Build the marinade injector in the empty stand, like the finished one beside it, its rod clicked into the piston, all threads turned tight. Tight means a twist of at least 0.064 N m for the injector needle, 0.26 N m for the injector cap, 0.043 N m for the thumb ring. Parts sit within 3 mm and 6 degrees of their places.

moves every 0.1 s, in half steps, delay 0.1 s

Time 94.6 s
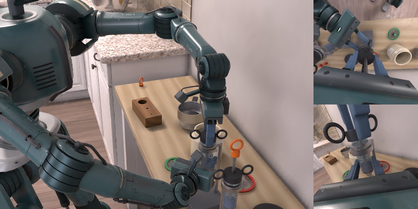C531 R536674468547513587588500452035e456621394 L535656466499600500509500600044e509597536

L500500498500594500500
L500500498500594500500
L500498500500582498500
L498498500500568498500
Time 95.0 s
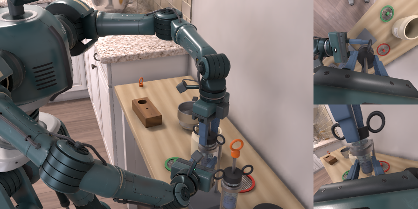C531 R536674468548513587588500452035e456621394 L535656466499600500570500572044e509598536

L498498500500550500500
L500500500500534500500
L502500500500520500500
L500498500500512500500
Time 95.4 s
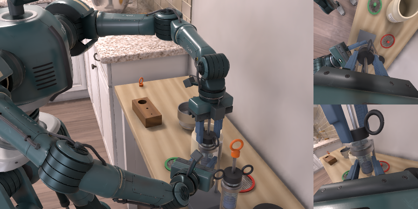C531 R536674468548513587587499451035e456621394 L535656466500600500591500541044e509598536

hold
L500498500500506500500
hold
hold
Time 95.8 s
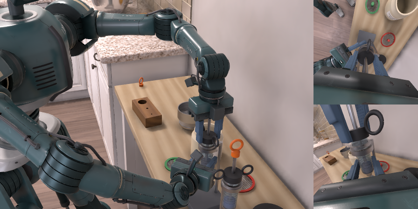C531 R536674468548513587587499451035e456621394 L535656466500600500593500537044e509598536

hold
L500500500500514500500
L500500500500530500500
L500498500500542500500
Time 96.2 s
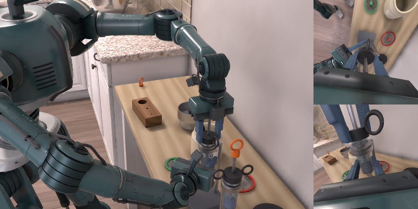C531 R536674468548513587587499451035e456621394 L535656466500600500595500530044e509598536

L500498500500548500500
L498498500500546500490
L498500500500540500500
L498500500500528500500
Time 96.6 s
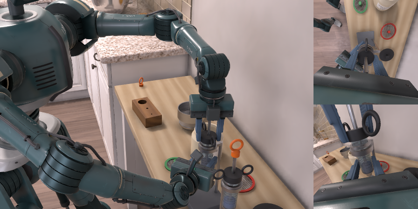C531 R536674468549513586587499451035e455621394 L535656466500600500600500500044e509599536

L500500500500518500500
L500498500502512500500
hold
hold
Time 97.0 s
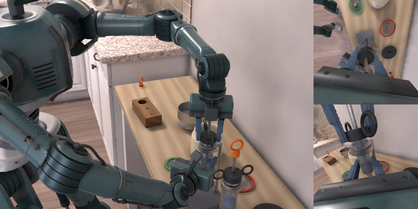C531 R536674468549513586587499451035e455621394 L535656466500600500599500490044e509599536

hold
R498500500500498500511
hold
R500500500
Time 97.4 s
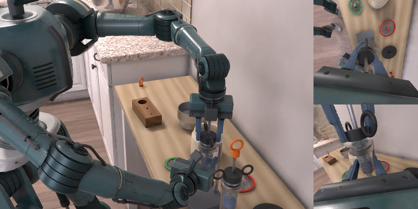C531 R536674468548513586587499451045e455621394 L535656466500600501599500489044e509599536

hold
hold
hold
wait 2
L500500500500484500500
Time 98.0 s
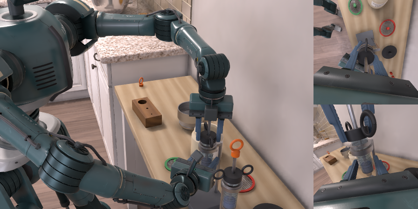C531 R536674468548513587588499452046e456621394 L535656466500600501599500488044e509599536

L500500500500456500500e499494504
L500500500500452500500
L500498500500474500500
L500500500500494498514
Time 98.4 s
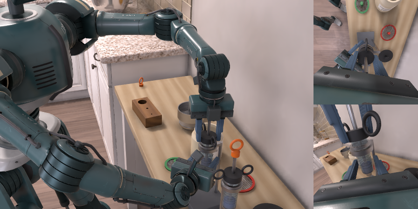C531 R536674468548513587588499452046e456621394 L535656466500600501599500511044e509598536

hold
L500498500500500500500
hold
hold
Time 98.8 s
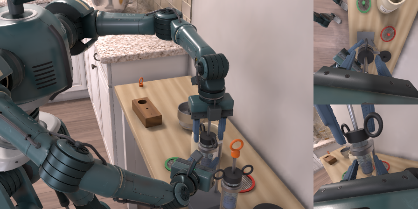C531 R536674468548513587588499452046e456621394 L535656466500600501599500514058e509598536

hold
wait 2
R494500491 L500488500
R487500476 L500466500
R477500458 L500440500
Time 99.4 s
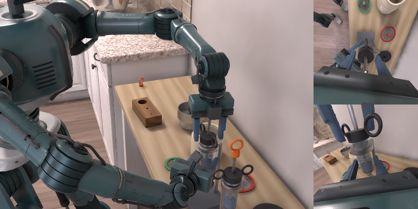C531 R535674467548513587588499452046e455621394 L535655466500600501599500514058e509597536

R467500439 L500422502
R462498434 L500420502
R464494436 L498432502
R471478449500504500484 L495456517500500500472
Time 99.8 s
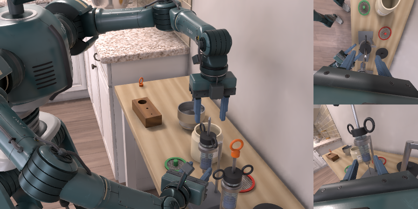C531 R528673455548513587588499452046e449618386 L535639466500600500599500514058e508590536

R476456464500508500500 L495478544
R483436487500510502500 L489496574500496500500
R491420508498512502500 L485508597500488500500
R502416522498514500500 L481518608500476500500
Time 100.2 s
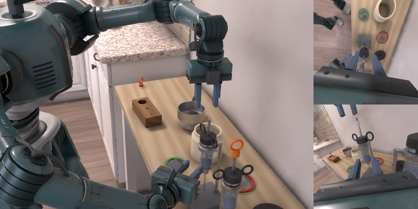C531 R524663449553513584584500446030e441612377 L533635477501600500599499516033e509588545

R513420532500512500500 L482524610500466502500e486506611
R517434531500510500500 L482528610500460502500
R510454520500506500500 L480530610500456502500
R504472509 L477530609500456500500
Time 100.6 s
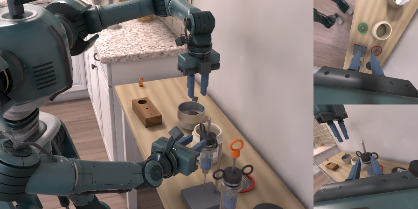C531 R526648455560514579579500439030e437606374 L529640500500600500591500541030e506589568

R501486504 L479530606500456500500
R500494502 L479532606500456502500
R500498500500502500500 L477532607502458502500
L477532605502458500500
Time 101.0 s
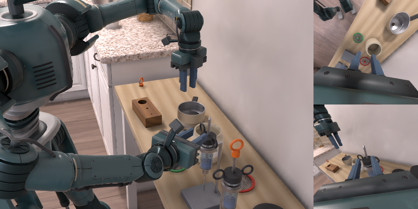C531 R526645455561514578579500439030e437604373 L524647523500600500573500568030e496594590

L475532605500456500500
L475532605500456502500
L475530605500458502500
L473530606500458500500
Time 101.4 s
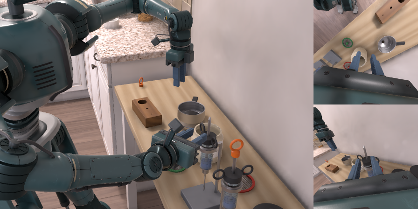C531 R526645455561514578579500438030e437605373 L518653546500600500548500588030e481599607

L471530606500456500500
L471530606502456500500
L472528604502458502500
L470526604500458502500e406512527
